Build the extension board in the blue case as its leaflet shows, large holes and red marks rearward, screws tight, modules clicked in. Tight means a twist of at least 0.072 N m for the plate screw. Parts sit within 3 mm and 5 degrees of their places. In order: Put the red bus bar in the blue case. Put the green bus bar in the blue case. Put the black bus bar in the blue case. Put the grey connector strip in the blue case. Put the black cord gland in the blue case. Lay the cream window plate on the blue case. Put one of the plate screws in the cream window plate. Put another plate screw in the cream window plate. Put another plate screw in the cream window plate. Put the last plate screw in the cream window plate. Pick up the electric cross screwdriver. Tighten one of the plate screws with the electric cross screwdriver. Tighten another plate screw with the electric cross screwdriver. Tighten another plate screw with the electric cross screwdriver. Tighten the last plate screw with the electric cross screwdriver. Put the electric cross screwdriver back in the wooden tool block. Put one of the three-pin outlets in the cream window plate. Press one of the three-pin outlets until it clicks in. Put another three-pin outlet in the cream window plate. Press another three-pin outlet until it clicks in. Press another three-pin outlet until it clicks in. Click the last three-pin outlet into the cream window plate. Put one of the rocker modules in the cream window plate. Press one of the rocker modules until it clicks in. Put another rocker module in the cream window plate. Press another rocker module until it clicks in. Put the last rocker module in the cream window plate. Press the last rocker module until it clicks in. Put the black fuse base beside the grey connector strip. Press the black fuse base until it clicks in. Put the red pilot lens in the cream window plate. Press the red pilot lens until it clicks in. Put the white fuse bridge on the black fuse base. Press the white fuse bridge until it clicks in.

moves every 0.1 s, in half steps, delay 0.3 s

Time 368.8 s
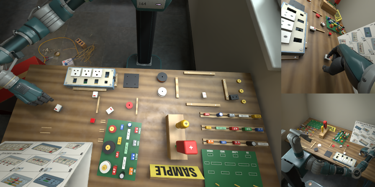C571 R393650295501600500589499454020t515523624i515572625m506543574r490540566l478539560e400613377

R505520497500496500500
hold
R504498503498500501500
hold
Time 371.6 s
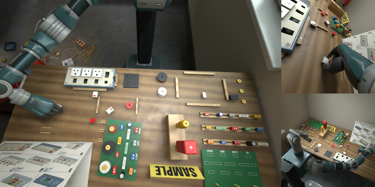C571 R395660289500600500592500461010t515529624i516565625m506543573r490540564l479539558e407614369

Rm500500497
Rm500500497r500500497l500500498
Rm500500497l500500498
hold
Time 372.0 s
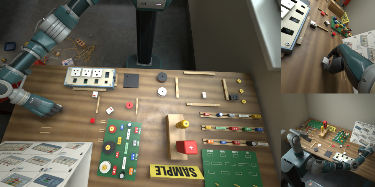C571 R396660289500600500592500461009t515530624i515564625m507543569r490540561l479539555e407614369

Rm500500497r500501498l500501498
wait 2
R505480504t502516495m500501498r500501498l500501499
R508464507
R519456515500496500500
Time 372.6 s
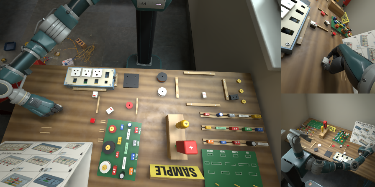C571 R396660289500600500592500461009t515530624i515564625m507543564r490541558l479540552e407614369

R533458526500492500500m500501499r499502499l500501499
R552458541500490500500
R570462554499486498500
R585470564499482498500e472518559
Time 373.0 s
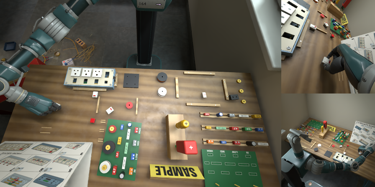C571 R398654291500600500593500462010t515530624i515564625m507544563r490541556l478541551e404614372

R591478568501482497500e475512556
R595484571501482497500
R595486571501480497500
R592490570501480497500
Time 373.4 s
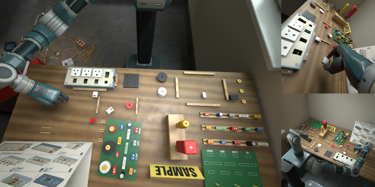C571 R413647302500600499596500473010t515530624i515564625m507545562r490543556l478542551e398618385

R587494565501482497500
R574498552501486497500
R557502541501488497500
R535514525
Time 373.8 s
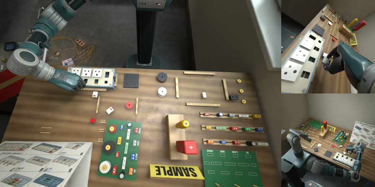C571 R432645317501600500599499486010t515530624i515564625m507545562r490543556l478542551e395620393

R518524513499496498500
R507518505
hold
hold
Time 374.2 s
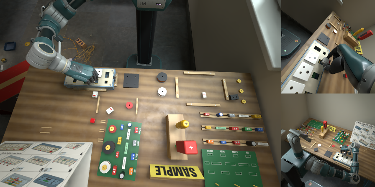C571 R442647324501600500600499493010t515530624i515564625m507545562r490543556l478542551e395621396

hold
hold
hold
R501500502
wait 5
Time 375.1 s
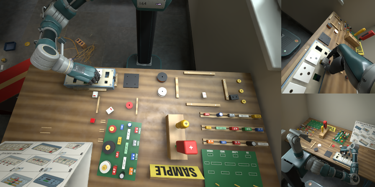C571 R442648324502600500600498494010t515530624i515564625m507545562r490543556l478542551e395622397

hold
R503506501501498502500
R504514503502498504500
R504518503502498504500
R502516504
R502510504
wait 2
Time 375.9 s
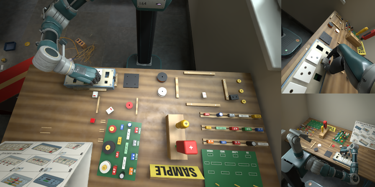C571 R442652324500600501600500495010t515530624i515564625m507545562r490543556l478542551e395623396

hold
R501508502t502526490i504475490m500500501r500500501l500500501
R501512502t502524491i504476491
R501512502t501508498i502492498r500499500l501500500
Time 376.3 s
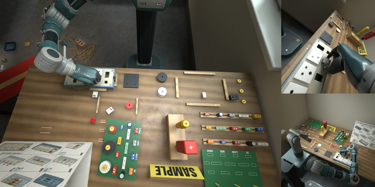C571 R442652325500600501600500495010t515530624i515564625m507545562r490543556l478542551e395623396

Rt500499500i500501500m500500499r500500499l500500499
Rt500498500i500502500m500500499
Rt500497500i500502500
hold
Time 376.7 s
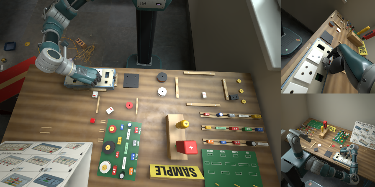C571 R442654325500600501600500495010t515530624i515565625m507545563r490542556l478542551e395623397

R504498503
R504484503
R504472503
R510468502t500499500m500499504r500499503l501499503
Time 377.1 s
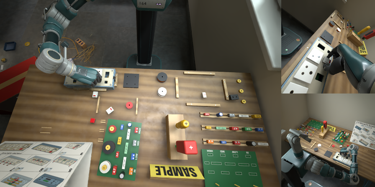C571 R442654325500600501600500495014t515527624i515567625m507545562r490543556l477542550e395623397

R519478502t500498500i500501500m500499506r500499504
R530490501498500501500r500498507l501498506
R532500501m500500506l500499503
R522514504t500499501m500500502r500500504l501498503
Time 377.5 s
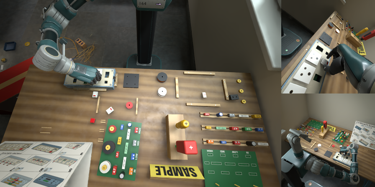C571 R444649325500600501600500495014t515526624i515568625m507544565r490542558l478541553e395622395

R509526504m500500502r500500502l501499503
R503532505m500500502r500500502
R503538505r500500502
R502532504m499500502r500500502l500500501
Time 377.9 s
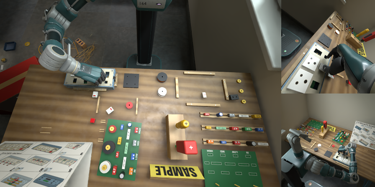C571 R448651325499600500600501495016t514525624i515568625m507544570r490541564l479539558e396624395

Rm499500502l500500501
R503532501t503499501
Rt504499501m500500502
hold
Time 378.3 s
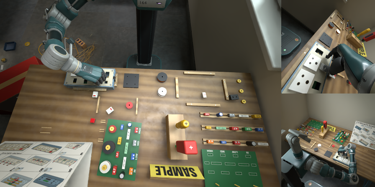C571 R448652326498600498600502495015t513526624i515569625m506544573r490541566l479539559e396624396

Rt505499501
R503528501t505499502
R503516501t506499502
R500502500
R493496499
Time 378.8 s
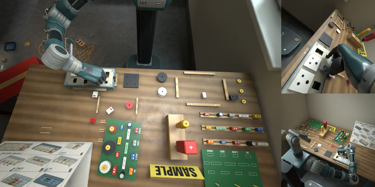C571 R448652325498600498600502495016t513525623i515569625m506543574r490541566l479539559e396624396

R485492501t505497501i499501500
R476494501
R473500500t498499499
R482514500t496500499
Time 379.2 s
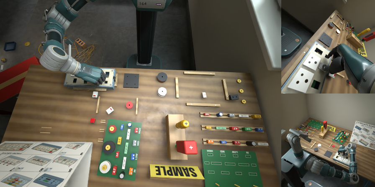C571 R446650325499600500600501495017t519524625i515569625m506543574r490541566l479539559e396623395

R496524500
R503518501
hold
hold
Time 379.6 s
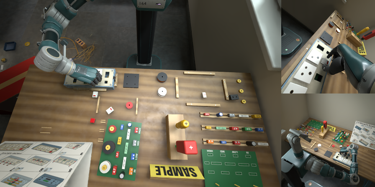C571 R442653325500600500600500495018t516524625i515570625m506543574r490541566l479539559e395623397

Rt499503500i500498500
Rt499506500i500496500
Rt500506500
Rt500506500i500496500
Rt500505500i500496500
Rt500501499i500495500
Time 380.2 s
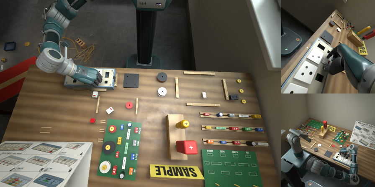C571 R442654325500600500600500495014t515526625i515568625m506543574r490541566l479539559e395623397

Rt501504498i501497499
Rt501509498i501493498m500500498r500500498l500501498
R501502502t502514497i502490497m500500497r500500497l501500497
Rt501513497
Ri501490497m500500497r500500497l501501497
Ri501489497m500500497r500500497l501501498
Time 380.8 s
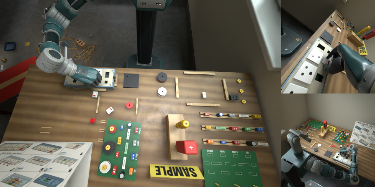C571 R442654325500600500600500495010t515529624i515565625m506544573r490541565l478539558e395623397

Rm500500497l500500498
Rm500500497r500500497l500500498
hold
Rm500500497r500501497l500501498
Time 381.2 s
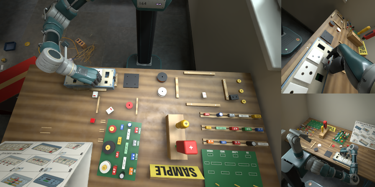C571 R442654325500600500600500495009t515530624i515565625m506544568r490541560l479540554e395623397

R503496501
R503490501m500500497r500501498l500501498
hold
Rt501509498i501492498m500501498r500501498l500501499
Rt500504499i500497499m500501500r499501500
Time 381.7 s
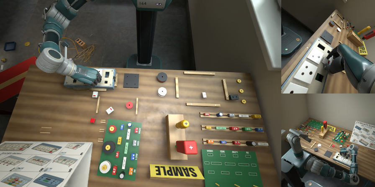C571 R442653325500600500600500495009t515530624i515565625m506544565r490541558l479541552e395623397

Rm500501501l500500501
Rt500503499m500500502r500500502l501499502
Rm500500503
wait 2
Rt500502500i500498500m500500501r500500501l500500501
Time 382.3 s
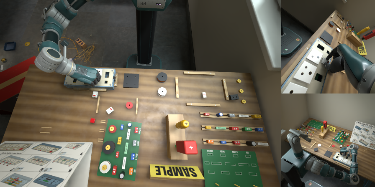C571 R442652324500600500600500495002t515535623i516560624m506545565r490542558l478541552e395623397

Rt500501500i500499500m500500499r500499500l500500501
Rt500499500i500501500r500500499l500500499
Rt500499500i500502500r500500499l500500499
Rt500498500i500503500
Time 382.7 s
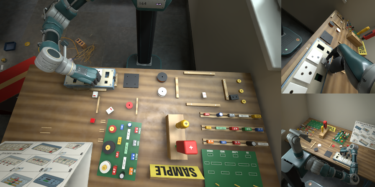C571 R442652325500600500600500495003t515535623i516560624m507544566r490542559l479541554e395623397

Rt500497500i500503500
Rt500495500i500505500
Rt500495500i500503500
Ri500501500
Rt500497500i499500500m500499502r500500502l500500502
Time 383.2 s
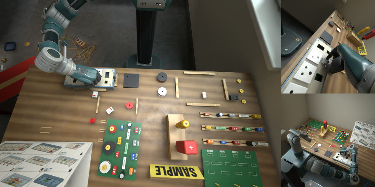C571 R442653325500600500600500495006t515533623i516563624m507544565r490542558l478541553e395623397

Rt500497501i499502501m500499505r500500503
Rt500497501i499503501m500499506r500500504l501498503
Rt500497501i500503501r499500503l501498503
Rm500500504l501499503
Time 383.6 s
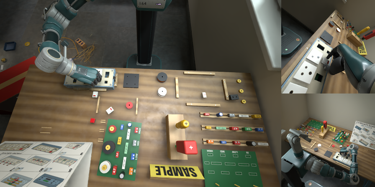C571 R442653324500600500600500495013t515527624i515567625m507543568r490542560l478540554e395623397

Rr500500502l500500502
R502496504r500500502l500500502
R501484502m500501501
R502472499r500499501l500500502
R503472487r500499501
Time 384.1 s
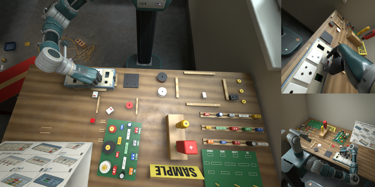C571 R442653325500600500600500495016t515525624i515569625m507543573r490542563l479539558e395623397

R502480477500502500500t500497500i500503500
R500492455r500499501
R499504442500502500500
R500516439
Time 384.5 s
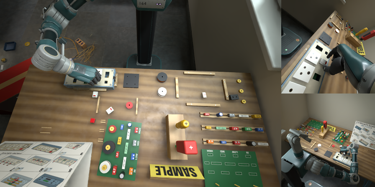C571 R442648322500600500600500495018t515524624i515570625m507544574r490541565l478539560e396622393

R499524451498502501500
R499528471
R501530488
R501520497
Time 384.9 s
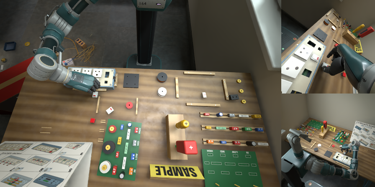C571 R442650311500600501600500494021t515522624i515572625m507544574r490540566l478539560e402625383

hold
hold
hold
hold
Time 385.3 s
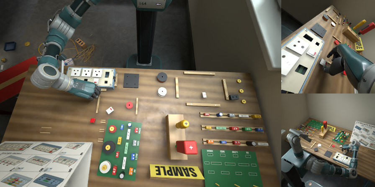C571 R441655308500600500600500493021t515522624i515572625m507544574r490540566l478539560e403626383

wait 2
R501510502
R501520502500502500500
R503526501
R503524501
R501514502
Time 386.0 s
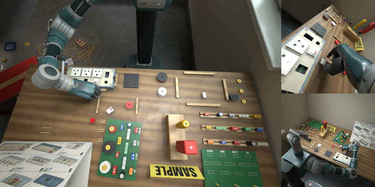C571 R441657308500600500600500493021t515522624i515572625m507544574r490540566l478539560e403627383

R501504502
hold
Rt501504500i500497500
Rt501506500i500495500
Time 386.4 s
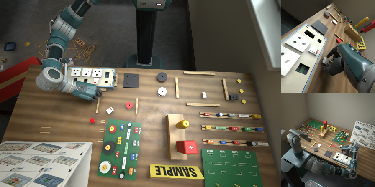C571 R441660308500600500600500492021t515522624i515572625m507544574r490540566l478539560e404628384

Rt500506500
Rt500505500i500495500
Rt500504500i500495500
Rt500504500i500495500
Rt500503499i500497499
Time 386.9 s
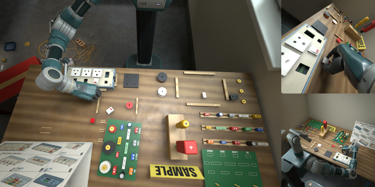C571 R441660308500600500600500492012t515528624i515567626m507544574r490540566l478539560e404628384

Rt500509497i501491497m500500498r500501498l501501498
Rt501515495i502485495m500500497r500500497
Rt501517495i502484495l501500497
Ri503484495m500500497r500500497l501500497
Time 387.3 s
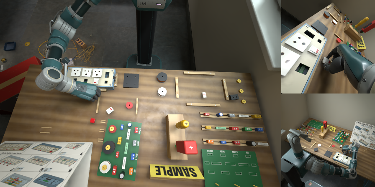C571 R441660308500600500600500492010t515529624i515565625m507544573r490540565l479539559e404628384

Rm500500497r500500497
Rm500500497r500500497l500500498
Rt502516495m500500497r500500497l500500498
hold
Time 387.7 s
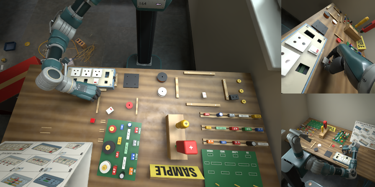C571 R441660308500600500600500492009t515530624i516565625m507544570r490540562l479539556e404628384

R502496504m500500497r500501497l500501498
R502482504
R500464504m500500497l500501498
R489444514
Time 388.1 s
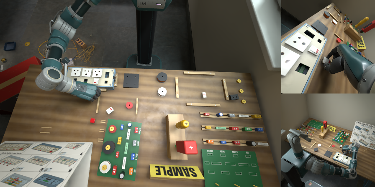C571 R441660308500600500600500492009t515530624i516565625m507544566r490540559l479540554e403628384

R480436531m500501498r500501499l500501499
R463444550499498498500
R454458564e458466558
R451476563r499501499l500501499e460466561
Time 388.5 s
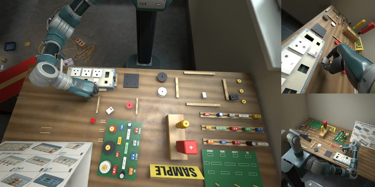C571 R438649312500600499600500492010t515530624i516565625m507545563r490541557l478541552e401624385

R460490554502498499500e468472557
R475510535
R489522517
R497520508
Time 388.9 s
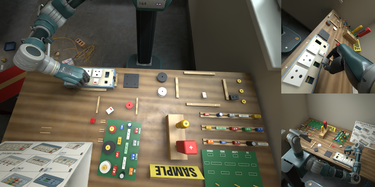C571 R429645323501600499600499493010t515530624i516565625m507545563r490542556l478542551e392617398

hold
hold
R503498501
hold
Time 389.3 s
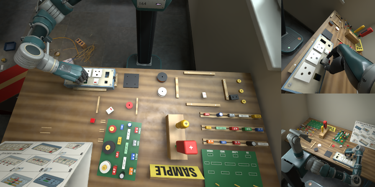C571 R428648325501600500600499494010t515530624i516565625m507545563r490542556l478542551e391617401

hold
hold
Rt503516496r500501500
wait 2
R503506501497502499500
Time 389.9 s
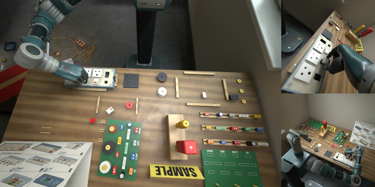C571 R428648325501600500600499494010t515530624i516565625m507545563r490542556l478542551e392617401

R504514500497506499500
R503518501
R503516501
R504510503
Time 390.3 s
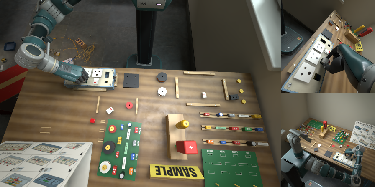C571 R428650325502600499600498491010t516530624i516565625m507545563r490543556l478542551e391617402

hold
hold
hold
R501508502t503526490i504474490m500500501l501499501
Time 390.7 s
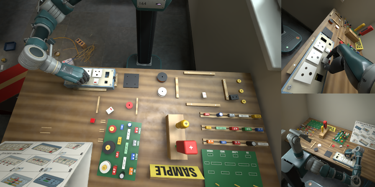C571 R428652325502600499600498491010t516530624i516565625m507545563r490543556l478542551e392618402

R501514502t502525491i503476491
R501514502t501508498i499491498m499500500l500500501
Rt499499500i495501500m500500499l500501499
Rt501498500i499502500
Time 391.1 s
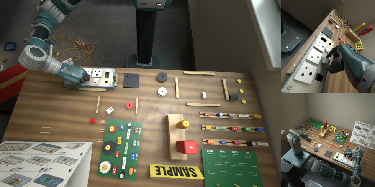C571 R428652325502600499600498491009t517531624i523564626m507545563r490543556l478542551e392618402

Rt501498500
Rt501497500i499502499
hold
Rt501496501i500502500
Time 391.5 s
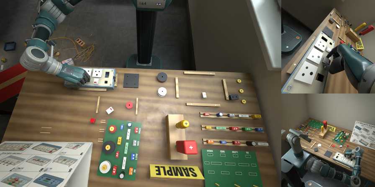C571 R428654325502600499600498491012t516529624i517567626m507545563r490543556l478542550e392619403

R502498504i500500501
R502486504i500499500
R503474501t501497500
R510470502t500499500m500499504r500499502l501498502
R519478502501500502500t499504499i499499500m499498512r500497510l501497509
